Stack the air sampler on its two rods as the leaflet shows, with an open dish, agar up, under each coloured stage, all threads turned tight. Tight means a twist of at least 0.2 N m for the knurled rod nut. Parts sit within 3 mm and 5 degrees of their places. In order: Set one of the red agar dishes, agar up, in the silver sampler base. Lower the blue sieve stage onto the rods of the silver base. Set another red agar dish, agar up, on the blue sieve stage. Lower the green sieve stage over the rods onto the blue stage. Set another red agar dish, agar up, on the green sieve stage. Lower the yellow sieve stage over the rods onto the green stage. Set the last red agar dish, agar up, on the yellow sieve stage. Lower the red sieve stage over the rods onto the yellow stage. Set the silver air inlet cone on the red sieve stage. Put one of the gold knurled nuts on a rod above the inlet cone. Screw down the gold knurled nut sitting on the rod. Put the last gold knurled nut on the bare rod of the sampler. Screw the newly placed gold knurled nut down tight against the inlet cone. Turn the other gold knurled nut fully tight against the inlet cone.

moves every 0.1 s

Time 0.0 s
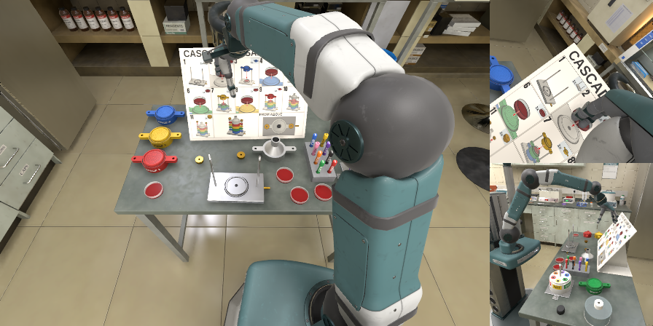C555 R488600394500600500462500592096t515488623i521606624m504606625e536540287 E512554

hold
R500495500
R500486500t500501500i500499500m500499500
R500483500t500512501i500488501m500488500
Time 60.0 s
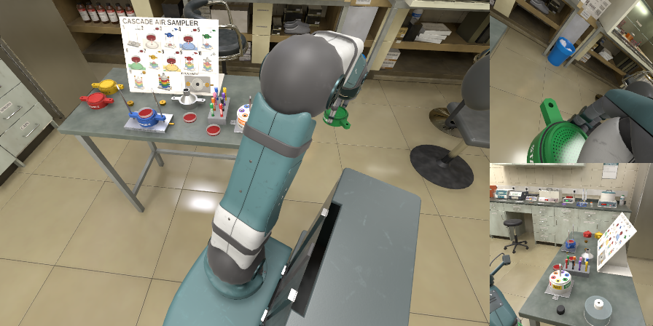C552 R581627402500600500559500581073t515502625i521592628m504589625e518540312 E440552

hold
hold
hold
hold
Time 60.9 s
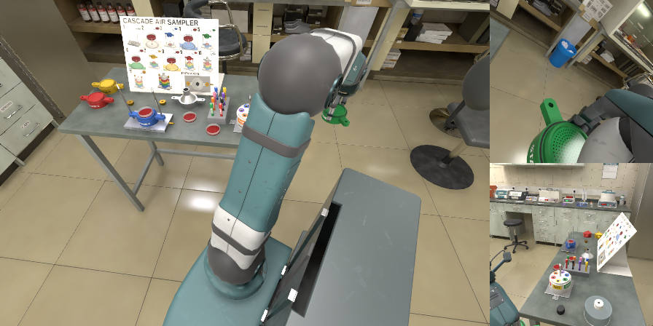C552 R579625404500600500557500582073t515502625i521592628m504589625e518539311 E440552

R476491520500494500500
R466493527500492500500
R457492531501491501500
R452491532501490501500
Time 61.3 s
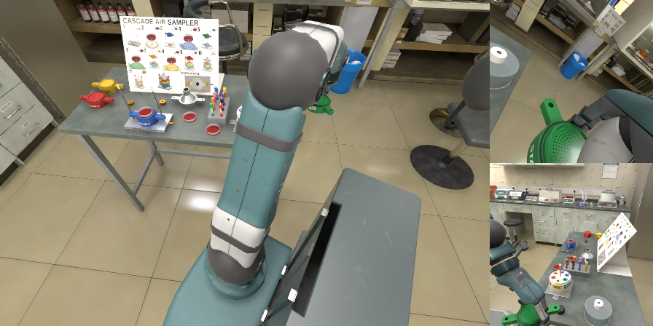C552 R564622415500600501548499588073t515502625i521592628m504589625e515540314 E440552

R451491530500490501500
R450492529500490501500
R448491527501490500500
R446491525501490500500
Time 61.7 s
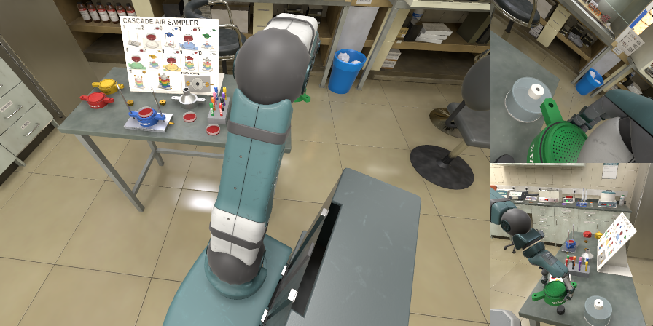C552 R544619427500600501534499594073t515502625i521592628m504589625e511541318 E440552

R445491522501490501500
R445492521500490501500
R444492519500490501500
R443491517500490501500
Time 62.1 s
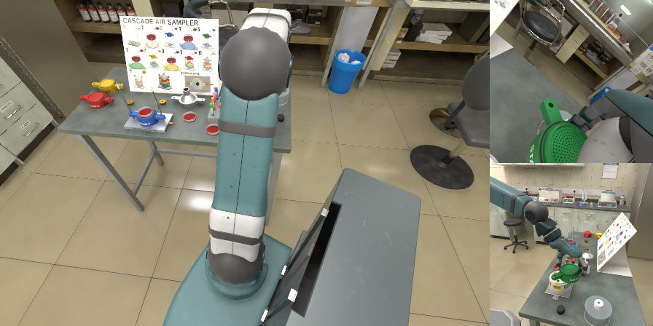C552 R522616435499600501520500598073t515502625i521592628m504589625e506541321 E440552

R443491514501490501500t504542494i497484501
R442492511501490501500
R442492510500490501500
R442492507500490501500
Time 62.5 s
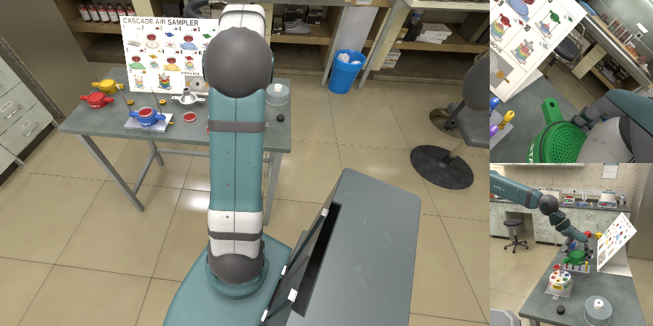C552 R499612440498600500506500600073t517502625i520592628m503589625e500542323 E440552

R441492506500490501500
R441491503501490501500t501542493i499484501m502486498
R441491501500491501500
R441492498500491501500
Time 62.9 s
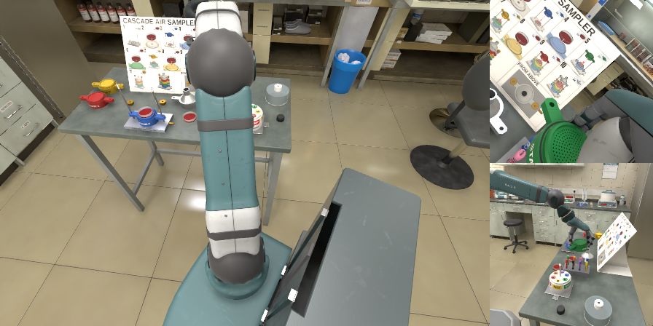C552 R475609441497600500492500600073t516502625i520592628m504589625e493543325 E440552

R441492497500490501500
R442492494500490500500
R442492492500490501500
R442492490500491501500t500542494
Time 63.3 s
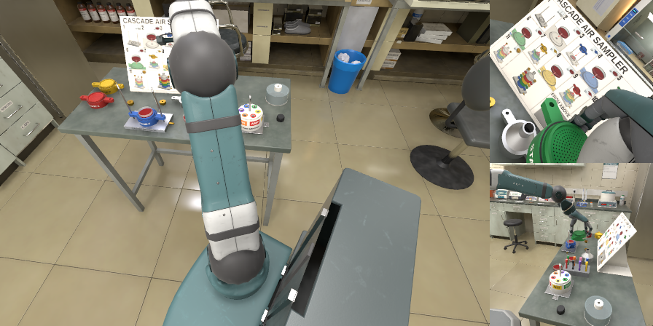C552 R452606439497600500478500598073t516502625i520592628m504589625e487545326 E440552

R443492488500491501500
R443492486500491501500
R443491484500491501500
R444492482500491501500
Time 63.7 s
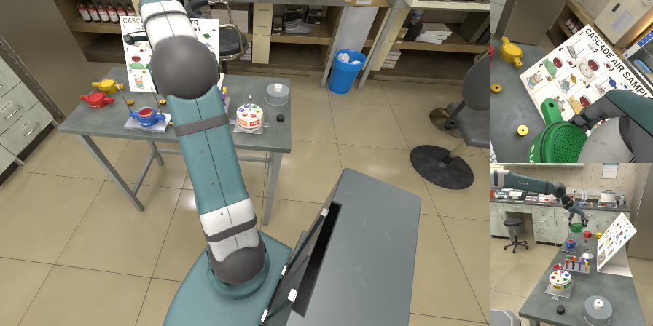C552 R429603433496600499466499594073t515502625i520592628m504589626e480546326 E440552

R446492480500491501500
R452493481500492501500
R458495482500493500500
R467503485500494500500
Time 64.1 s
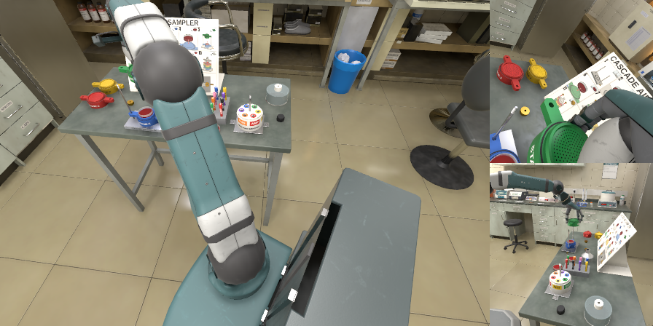C552 R412601427496600499456499590073t515502625i520592628m504589626e473548326 E440552

R473511487500495500500
R484517491
R492518495
R498512498
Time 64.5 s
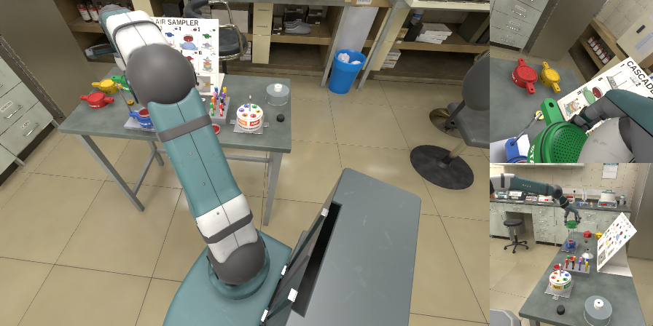C552 R404608423496600498452499588073t515502625i520592628m504589626e471548325 E440552

hold
R500499500500500500500
R500498500
R500499500
R500501499
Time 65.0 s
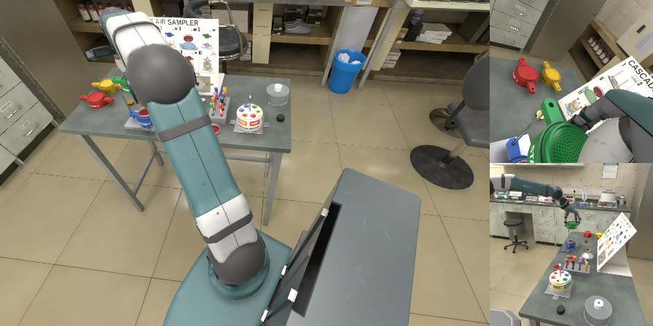C552 R404609423496600498452500588073t515502625i520592628m504589626e470549325 E440552

R499503499500500501500
R499505500
R500505500
R501505500
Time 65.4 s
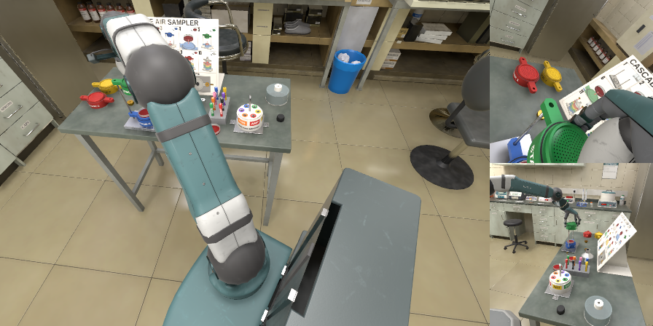C552 R404611423495600498452499588073t515502625i520592628m504589626e470549325 E440552

R501505500
R500505500
R500505500
R500504500
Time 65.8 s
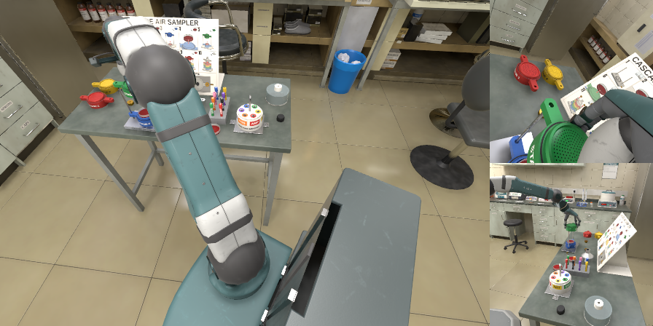C552 R404613423495600498452499588073t515502625i520592628m504589626e470549326 E440552

R500502500500500500500
hold
hold
R500509500
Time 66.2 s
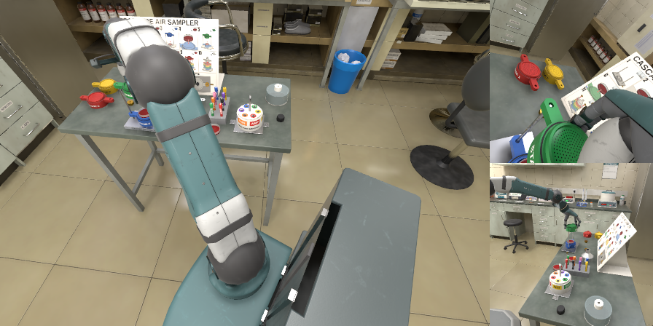C552 R404614423495600498452499588073t515502625i520592628m504589626e470549326 E440552

R500519500
R500529500
R500533500
R500536500
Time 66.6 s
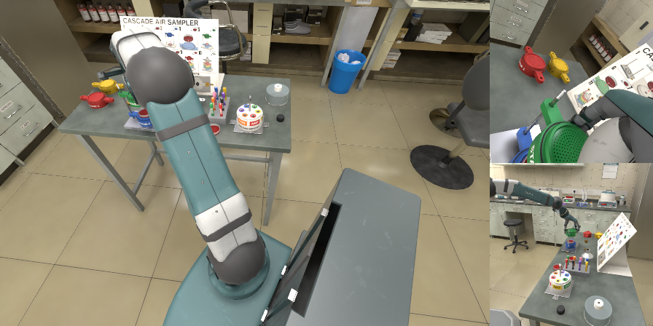C552 R404625423495600498452499588073t515502625i520592628m504589626e469551328 E440552

R500533499
R501527499
R500520500
R500513500
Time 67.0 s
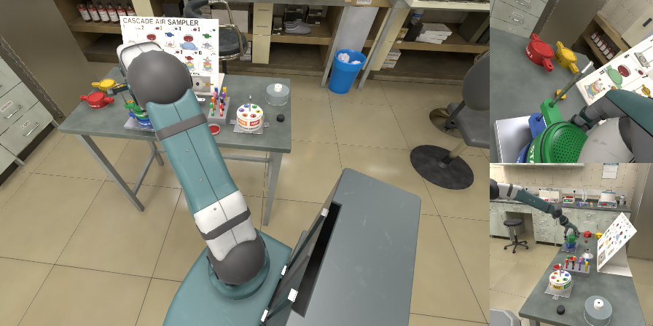C552 R404637423495600498452499588073t514502625i520592628m504589626e467553330 E440552

R500509500t503542494i499485501
R500504500
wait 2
R500500500t502532497i499489501m501489499
Rt501511501i499497501m500496500
Rt500499500i500501500m500501500
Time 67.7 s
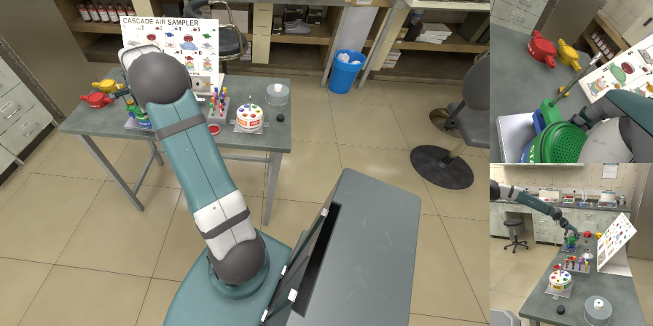C552 R404639423495600499452499588074t515501625i521592628m504590626e467554331 E440552

Rt500497500i500502500m500503500
Rt500496500m500505500
hold
Rm500503500
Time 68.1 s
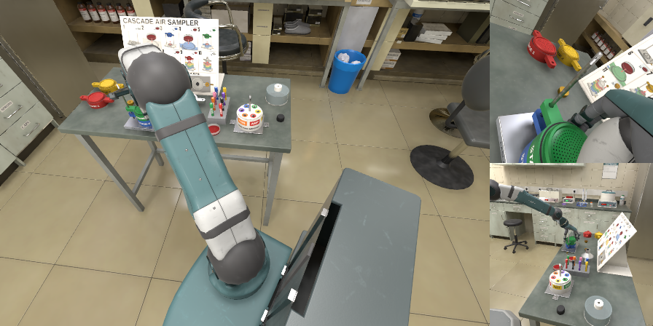C552 R404639423495600498452499588081t515497625i521593628m504593626e467554331 E440552

hold
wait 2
R500489500
R499477502
R495468507t500497500i500504499m500505500
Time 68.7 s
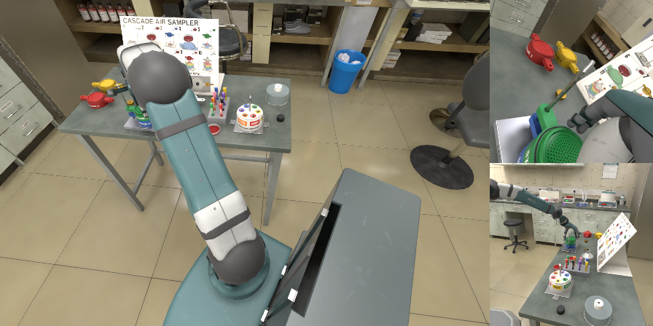C552 R404635423495600499452499588083t515496625i521593628m504595626e468553330 E440552

R491470514t500505500i500507498m501496500
R485479522t500510500i500499498m501496500
R483488528
R488495530500501500500t500502499i500496498m500496499
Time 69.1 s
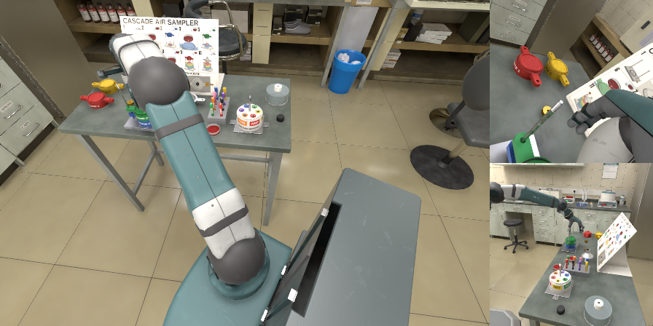C552 R398625431495600498452499588073t515504625i521592627m504593626e464559335 E440552

R498497529i500502499m500500499
R514497519501502500500t501509500i500498500m500495499
R528497508501503500500t500502500i500497500m500498500
R541495499501504499500t500510500i500494500m500496500
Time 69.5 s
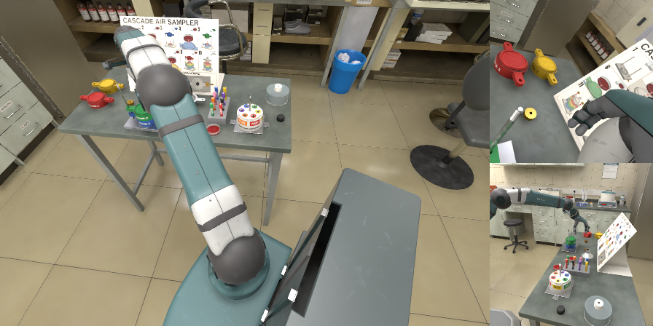C552 R403624439496600499455499589066t515508625i521590626m504589625e465563339 E440552

R550494495501505499500t500497500i500498500m500500501
R554495491500505498500
R555496488500505498500
R553502487500505498500
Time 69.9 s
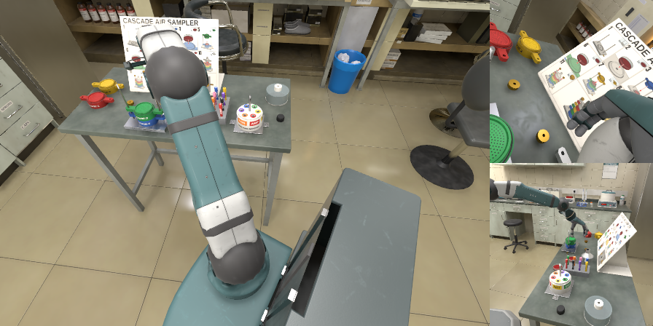C552 R424622436498600500462499592067t515506625i521588626m504589626e475551332 E440552

R550509487500505498500
R542521488500504498500
R532531491500503499500
R521537494499502499500
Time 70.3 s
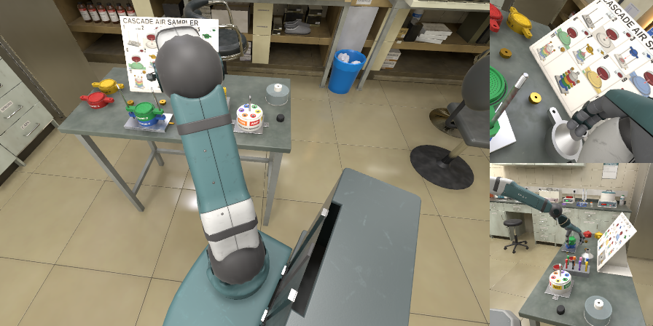C552 R441630431499600501467499594067t515506625i521588626m504589626e482546327 E440552

R512538497499501499500
R506533499
R503525500
R501514499
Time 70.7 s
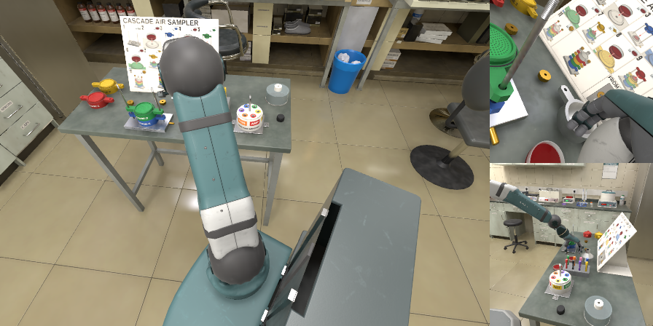C552 R444644430500600500468500595068t515506625i521588626m504589626e481548330 E440552

hold
R500500500
hold
R500501500
R500508500
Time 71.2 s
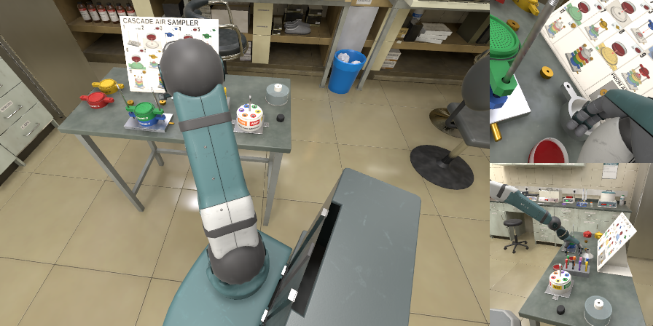C552 R444645430500600500468500595068t515506625i521588626m504589626e481549331 E440552

R500516500
R500520500
R500517500
R500510499
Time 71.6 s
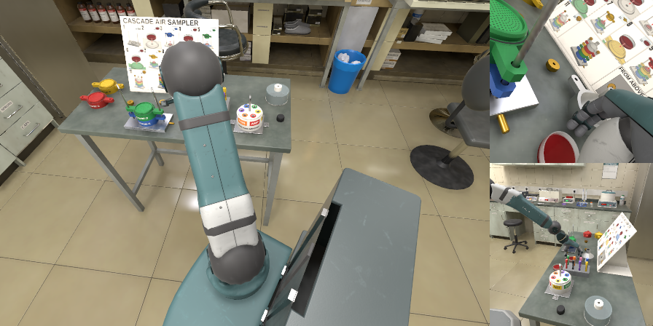C552 R444652430500600500468500595067t515506625i521588626m504588626e480551334 E440552

hold
hold
hold
Rt500504500i500497500m500495500
hold
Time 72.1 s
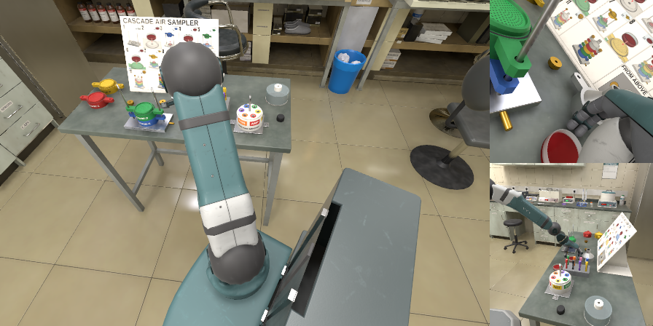C552 R444653430500600500468500595066t515506625i521588626m504588626e480551334 E440552

Rt500504500i500497500m500495500
Rt500504500i500497500m500495500
Rt500504500i500497500m500495500
Rt500504500i500496500m500494500
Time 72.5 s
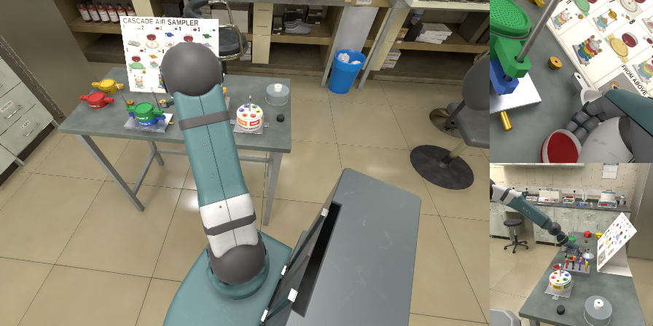C552 R444653430500600500468500595055t515511625i521583626m505581626e480551334 E440552

Rt500504500i500496500m500494500
Rt500499500i500496500m500499500
Ri500495500
Ri500495500
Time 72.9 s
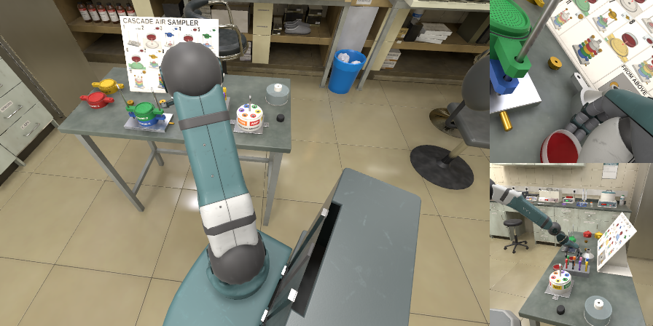C552 R444653430500600500468500595052t515511625i521579626m505578626e480551334 E440552

Ri500494500
Rt500505499i500498499m500498499
Rt500509499i500497499m500496499
hold
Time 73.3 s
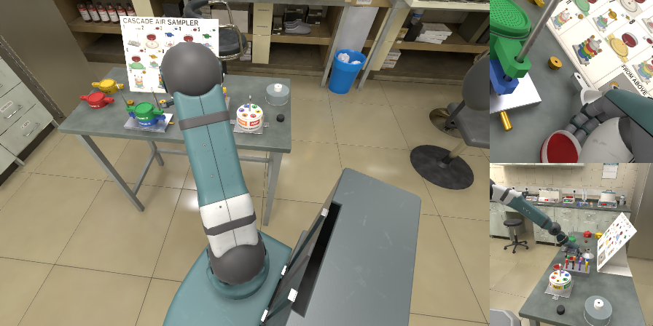C552 R444653430500600500468500595050t515512624i521577625m505577625e480551334 E440552

Ri500495500
hold
hold
R500489500i500495499
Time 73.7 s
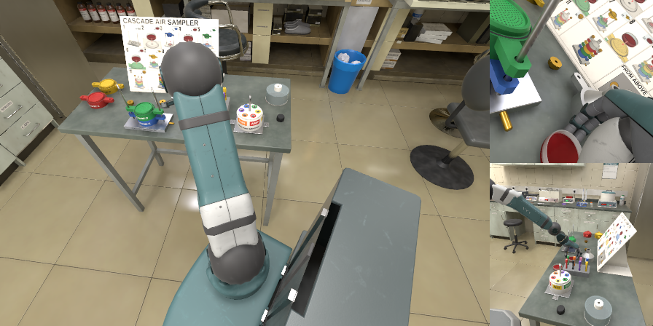C552 R444653430500600500468500595049t515512624i521577626m504577625e480551334 E440552

R500476500
R500461500
R500451500
R499446500
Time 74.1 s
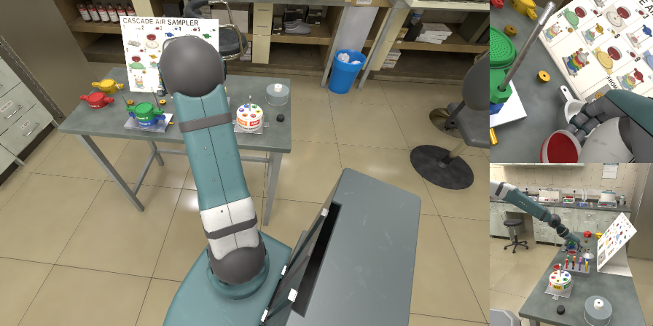C552 R444638430500600500468500595049t515512624i521577625m504577625e482547328 E440552

R496444500
R489446500500498500500
R480449499500496500500
R469457497500495500500
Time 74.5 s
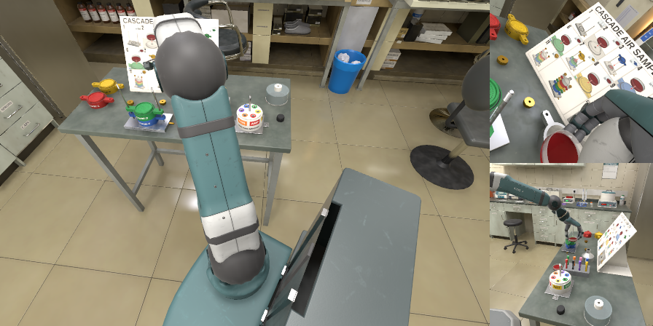C552 R440616430500600500466500594049t515512624i521577625m504577625e483543323 E440552

R459465496500493500500
R453476494500492500500
R450485492500492500500
R449497490500492500500
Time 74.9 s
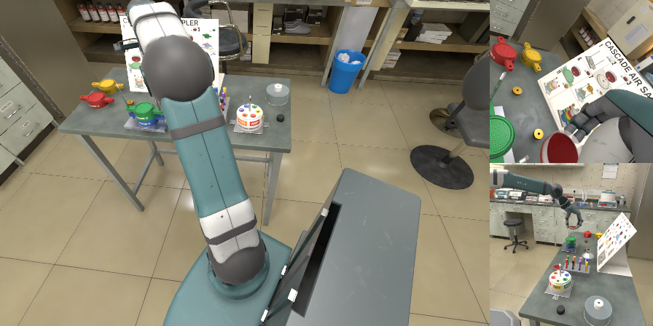C552 R422605427500600500456500590049t515512624i521577625m504577625e477545324 E440552

R451508489500492500500
R461524490500494500500t501507500
R472537492500496501500
R484546495500497501500
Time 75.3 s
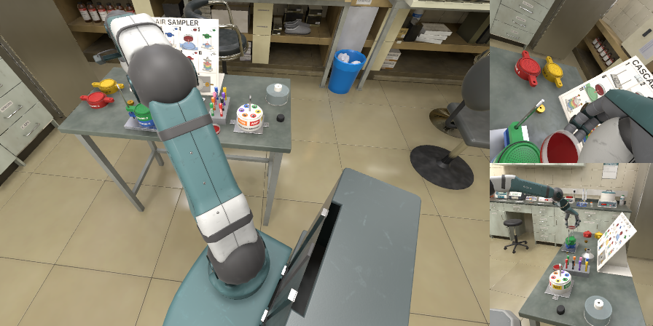C552 R406613424500600500448500585050t515512624i521577625m504577625e470549326 E440552

R492546497
R498537498
R500526499500500500500
R500514500
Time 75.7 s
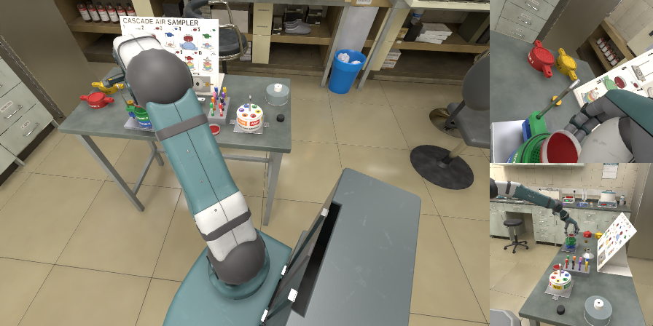C552 R404629423500600500447500585049t516512624i521577625m504577625e468552329 E440552

hold
hold
hold
hold
R500503500
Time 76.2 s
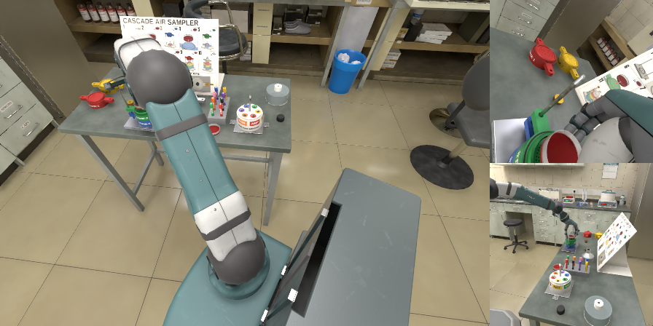C552 R404630423500600500447500585049t516512624i521577625m504577625e468552329 E440552

R500507500
R500508500
R500506500
R501503500
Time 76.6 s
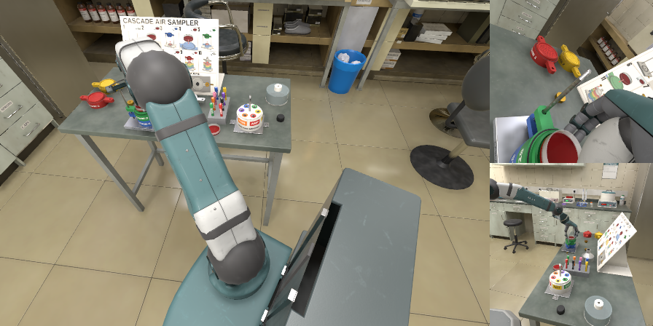C552 R404633423500600500447500585049t516512624i521577625m504577625e467553330 E440552

hold
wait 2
Rt501504500i500498500m500498500
Rt500499500i500499500m500499500
Rt500498500i500502500m500502500
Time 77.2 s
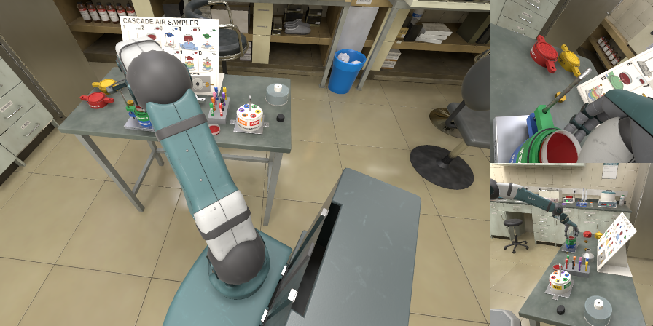C552 R404633423500600500447500585050t516511624i521577625m504576625e468553330 E440552

Rt500496500i500504500m500505500
Rt500494500i500510500m500511500
Rt500496500i500508500m500510500
Rt499499500m500505500
